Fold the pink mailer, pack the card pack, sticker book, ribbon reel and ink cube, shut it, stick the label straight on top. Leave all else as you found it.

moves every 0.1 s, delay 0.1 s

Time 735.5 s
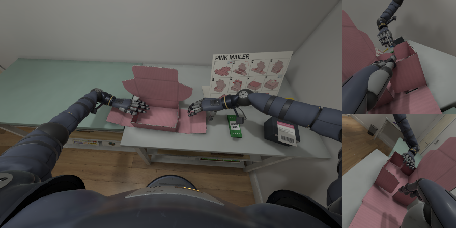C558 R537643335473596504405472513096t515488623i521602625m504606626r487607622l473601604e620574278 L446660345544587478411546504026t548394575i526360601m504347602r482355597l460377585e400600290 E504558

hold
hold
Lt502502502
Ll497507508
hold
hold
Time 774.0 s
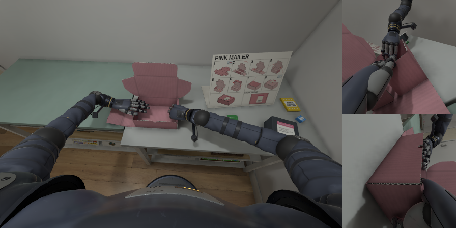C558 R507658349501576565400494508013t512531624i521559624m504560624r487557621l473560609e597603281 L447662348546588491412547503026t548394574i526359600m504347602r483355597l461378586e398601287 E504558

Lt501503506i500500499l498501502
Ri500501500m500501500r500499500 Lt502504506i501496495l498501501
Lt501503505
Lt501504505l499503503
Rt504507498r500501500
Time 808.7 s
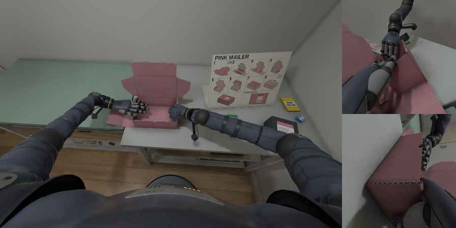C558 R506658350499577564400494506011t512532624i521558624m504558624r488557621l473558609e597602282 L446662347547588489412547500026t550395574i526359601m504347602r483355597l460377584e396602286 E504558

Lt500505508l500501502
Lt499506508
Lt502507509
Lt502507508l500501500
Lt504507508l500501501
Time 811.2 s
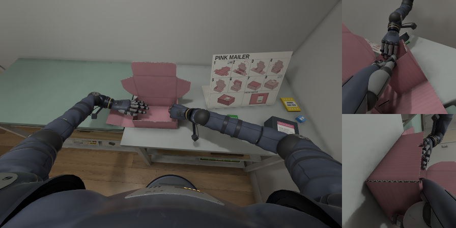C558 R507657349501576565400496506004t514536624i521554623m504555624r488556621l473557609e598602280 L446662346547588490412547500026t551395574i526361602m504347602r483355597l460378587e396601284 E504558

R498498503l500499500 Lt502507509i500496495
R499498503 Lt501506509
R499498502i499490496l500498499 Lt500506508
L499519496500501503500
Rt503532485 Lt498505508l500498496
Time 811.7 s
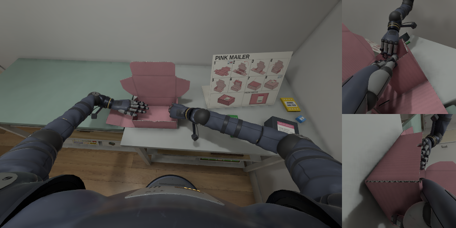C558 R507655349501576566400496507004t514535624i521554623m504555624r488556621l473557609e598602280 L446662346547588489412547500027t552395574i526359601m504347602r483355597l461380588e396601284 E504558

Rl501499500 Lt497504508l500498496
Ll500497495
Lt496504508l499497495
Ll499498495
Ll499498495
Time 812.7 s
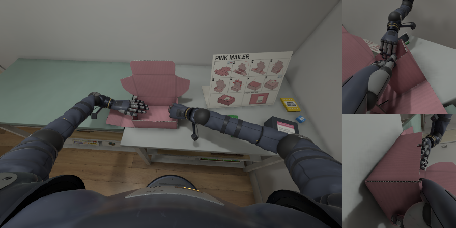C558 R507655349501575566400496507004t514535624i521554623m504555624r488556621l473557609e598602280 L446662346547588489412547501026t550394574i526359600m504347602r483355597l460375580e397602285 E504558

R499511502t500524490i500494497l500499500
R499511502t500523491 Lt497504508l499501503
R499514501t500523491i500495498m500497499r500498499 Ll500502502
R500518501t500522491m500498499 L498518498l500502502
R500519502t504522491l500499500 Lt499505508l500503503
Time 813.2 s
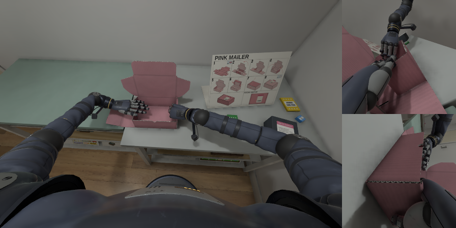C558 R506657350500575566400495506005t513534624i521553623m504555624r488555621l473556609e597603281 L446662346546588489412547501026t549394574i526359600m504347602r483355597l459376583e396602286 E504558

Lt500506508
Rt505522492 Lt501506508
Lt503507508l501501502
hold
Lt502506508l501500501
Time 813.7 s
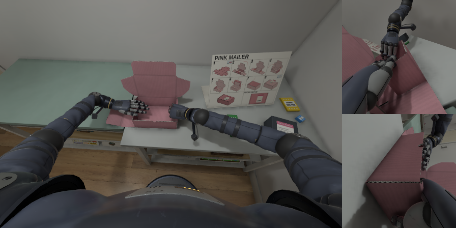C558 R506657350500576565400495506005t513534624i521553623m504554623r488555621l473556609e597602282 L446662347546588489412547501026t549394574i526359600m504347602r483355597l460378586e396602286 E504558

Lt501505508l500501501
Ll500500501
Rt504520493i500497499m500499500r500499500 Ll501500500
Rt504519494 Ll500499499
Ri500498499 Lt499505507i500501500l500499499
Rt504518494 Lt500505507
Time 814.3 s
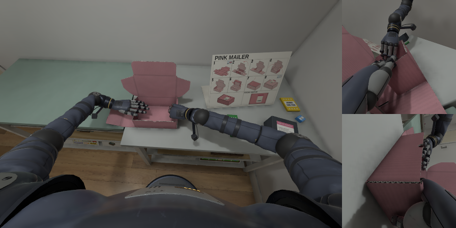C558 R506657350500576565400495506005t513534624i521553623m504554624r488555621l473556609e597602282 L446662347546588489412547501026t550394575i526359600m504347602r483355597l460377585e396602286 E504558

Ri500499500m500500499 Lt502506507i500497496
Lt502505507i501495494l500500499
Rt504517495 Ll500499499
Ll500501500
Rm500500501 Lt501505507l500502502
Li500497496
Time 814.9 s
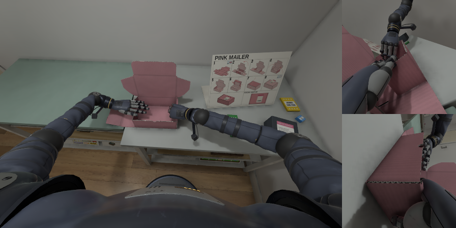C558 R506657350500576565400495506006t513533624i521553623m504555623r488555621l473556609e597602282 L446662347546588489412547501026t550394574i527360601m504347602r483355597l460377584e396602286 E504558

Ll500501502
Rt504516495i500499500 Ll500501502
R500519502t504515496 Ll500501501
Rt504514496i500500499
hold
Rt504514496
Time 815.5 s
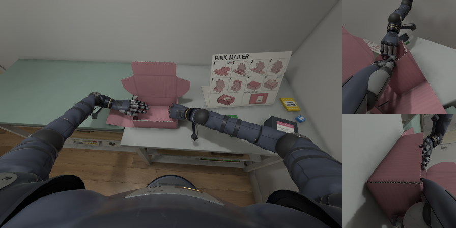C558 R506657350499576565400495506006t512533624i521554623m504555624r488555621l473556609e597602282 L446662347546588489411547501026t549394574i526360601m504347602r483355597l460378586e396602286 E504558

Ri500500501 Lt501505506
Rt504513496m500501500
Lt501504506
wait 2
Lt500504507
R501517502t504517495i500498499m500499500
R501512502t505528489i499492496m500496498r500498499
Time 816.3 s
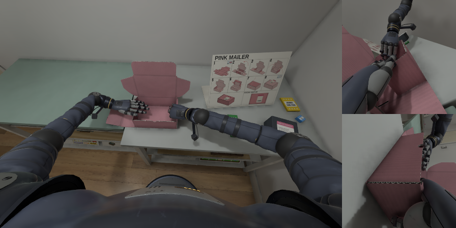C558 R506658350499576565400495505007t512533624i521554624m504556624r488555621l473556609e597602282 L446662347546588489411547501025t549394574i526360601m504347602r483355597l460378586e396602286 E504558

R501507502t507534485i499489495m500494497r500497499
R500503502 Lt500505507
R500499502t506533485i500489495m500494498r501496499l500498499 Lt499504507
R499499502i500488495 Lt498504507l500499500
Rr501495498
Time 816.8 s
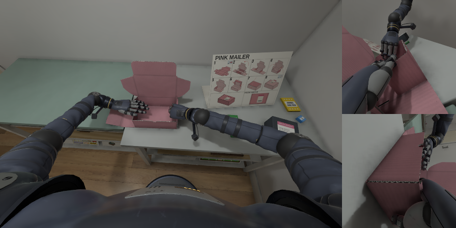C558 R507657349501576565400496506004t513535624i520554624m504555624r487556622l473556609e598602281 L446662346546588490412547501026t550394573i526360601m504347602r483355597l460378585e396601284 E504558

R499499502
R499498502 L499517496498500503500l500502502
L499514493492500503500t498504508l500503503e501499502
L499512489487499503500l500502501e502499504
L499512489489499503500l500499499e502501500
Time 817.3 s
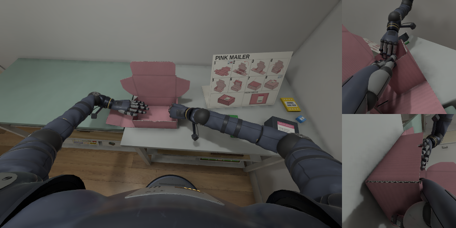C558 R507656349501576565400496506004t514535624i521553624m504555624r488555622l473556609e598602281 L446662345546588486411546499026t550395575i526360601m504347602r483355597l460378586e396601285 E504558

L500513490493500502500t501504504e502503498
L500513492t501503504
L500514493497501502500t503504504l499500500
Rt504533485m501494497 L500516496502501502500t505503502l499501501
L499517499506501501500t505503501
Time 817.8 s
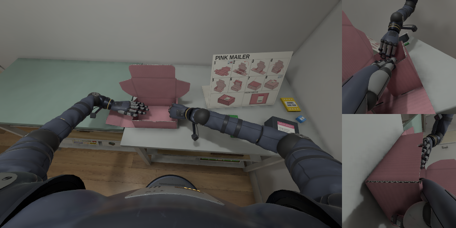C558 R507656349501576565400496506004t514535624i521553624m504555624r488555622l473556609e598602280 L446661342545587481411545495027t546395578i526359601m504347602r483355597l460376584e394600283 E504558

L499518500506501501500t507504503
R500501501 L500517499505500502500t507504504
R500503501 L500516497503500503500t507505505
R500505501 L499516496
R500504501 Lt506506507
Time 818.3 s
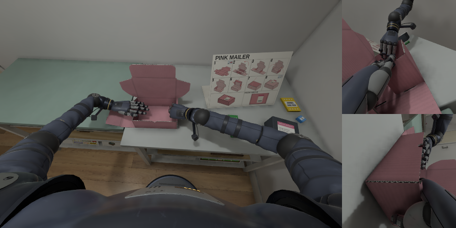C558 R507656349501575566400496506004t514535624i521554624m505555624r488555622l473556609e598602280 L446662344546588489411547499024t548393572i526359601m504347602r483355597l460377585e394601282 E504558

Rt503532484i499488494 L499515496501501502500
Lt507507508
hold
Rt502530486i499489495 Lt507508508
R499504501t502527488i499491496m500495497l501499500 Lt507508509
R499505501t501525490 Lt507508509
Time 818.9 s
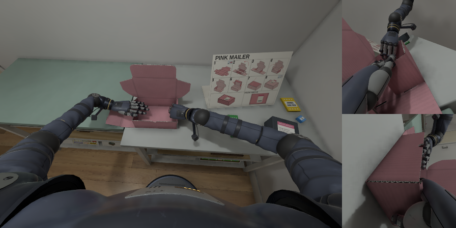C558 R507657349501576566400496506004t513535624i521554624m505555624r488555622l473556609e598602280 L446662344547588489412547499025t548393572i526359601m504347602r483355597l460377585e395601283 E504558

R500509501t501524491i499493497m500496498r500496498 Lt507508509
R500512501t501523491l500499500 Lt506508509
R500516501t501522492i500494498m500497499r500497499 Ll500500499
R500518501t505523492i500495498m499498499r500498499l499499500 L498517496t507508509
R501518501t505522492 Ll501500500
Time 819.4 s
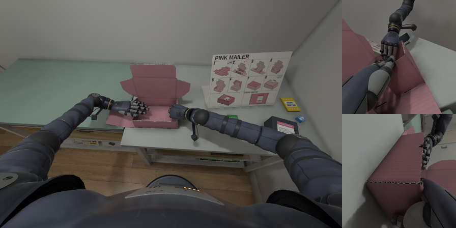C558 R506657350500576565400495506004t512534624i521553623m505554624r487555621l473556609e597602281 L446662345547588489412547499025t548394574i526359601m504347602r483355597l460377585e395601284 E504558

Rm500498499 L498517497l501501501
Ri500496498 Lt508509508
Lt509509508l500501501
Ll499501501
Lt509509509
hold
